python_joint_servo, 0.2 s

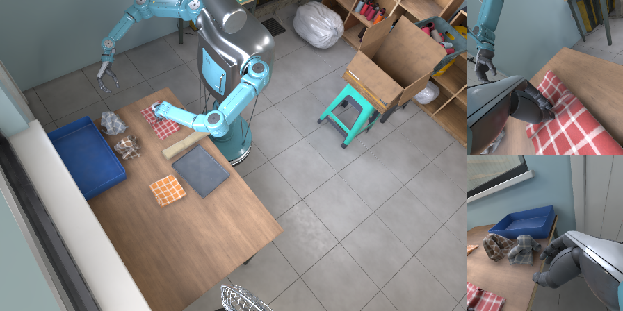R joints 74 58 -85 76 137 -34 6, 587 -258 101, -11 82 -56, 98 0 -20, 30, tips 15 24 125, 21 69 125, 4 70 125. L joints 84 19 -103 86 95 -38 -33, 459 -27 17, 0 0 -100, 2 100 0, 0, tips 14 -37 126, 20 -53 126, 5 -52 126. Torso joints 256. Base. Camera 933 908 1505, -39 -31 -87, -78 61 13
right.servo_j([1.294, 1.014, -1.480, 1.320, 2.388, -0.590, 0.101])
right.gripper.move(0.030)
right.move_thumb(0.015, 0.024, 0.125)
right.move_index(0.021, 0.069, 0.125)
right.move_middle(0.004, 0.070, 0.125)
left.servo_j([1.464, 0.338, -1.791, 1.498, 1.662, -0.666, -0.568])
left.gripper.move(0.000)
left.move_thumb(0.014, -0.037, 0.126)
left.move_index(0.020, -0.053, 0.126)
left.move_middle(0.005, -0.052, 0.126)
torso.move(0.256)
base.move(0.000, 0.000, 0.000)

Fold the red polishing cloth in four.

right.servo_j([1.294, 1.012, -1.480, 1.317, 2.388, -0.591, 0.101])
right.move_index(0.021, 0.070, 0.125)
left.servo_j([1.457, 0.337, -1.791, 1.489, 1.663, -0.665, -0.577])
left.move_thumb(0.017, -0.064, 0.115)
left.move_index(0.019, -0.036, 0.119)
left.move_middle(0.005, -0.043, 0.121)
